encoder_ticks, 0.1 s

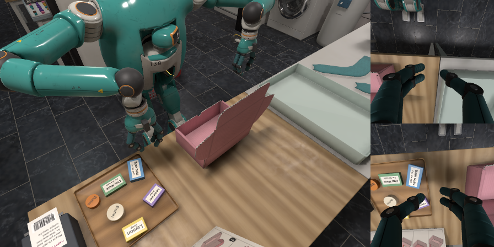R joints 82 75 -67 113 88 -83 -33, 454 -261 933, 7 0 -100, 1 100 0, 29, tips 0 -23 145, 12 23 146, -12 23 147. L joints 51 78 -31 133 85 -97 -26, 352 277 934, 6 0 -100, 0 100 0, 29, tips 0 24 146, 12 -23 147, -12 -23 147. Torso joints 465. Base. Camera 850 -384 1480, -54 37 -75, 58 81 -2
2979,2906,1291,3331,3053,1104,1669,29,0,-23,145,12,23,146,-12,23,147,2623,2935,1697,3565,3012,949,1750,29,0,24,146,12,-23,147,-12,-23,147,465,0,0,2048

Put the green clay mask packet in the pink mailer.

2971,2917,1290,3334,3044,1106,1723,56,0,-40,145,12,40,146,-12,40,147,2623,2935,1697,3565,3012,949,1750,29,0,24,146,12,-23,147,-12,-22,147,465,0,0,2048
